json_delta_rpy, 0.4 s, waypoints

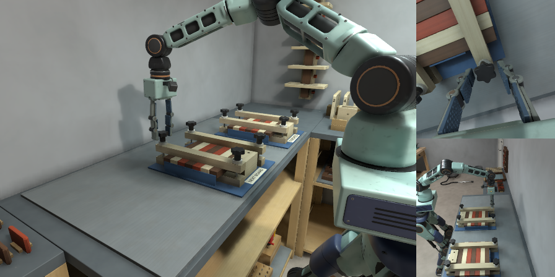R 639 -131 134, 3 0 -100, 24 97 1, 50. Base. Camera 147 590 401, 38 -87 -32, -92 -40 0

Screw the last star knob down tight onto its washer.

{"arm": {"position": {"x": -0.3, "y": 0.0, "z": 0.1}, "rotation": {"roll": 0.0, "pitch": 0.0, "yaw": -6.7}, "grip": 0.07}, "base": {"forward": 0.0, "left": -0.1, "turn_left": 0.0}}
